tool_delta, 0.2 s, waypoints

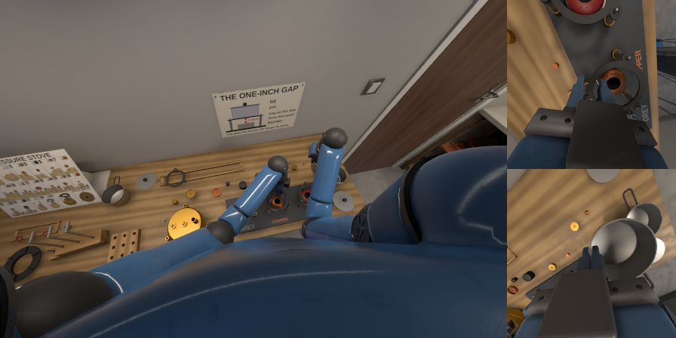R 284 663 423, 5 97 24, 98 0 -22, 5. L 127 764 312, 16 99 -5, -31 0 -95, 28. Base. Camera 859, 0 87 49, 100 0 0

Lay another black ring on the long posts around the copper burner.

R490499500501501499495 L502501491500500500500 B500501500
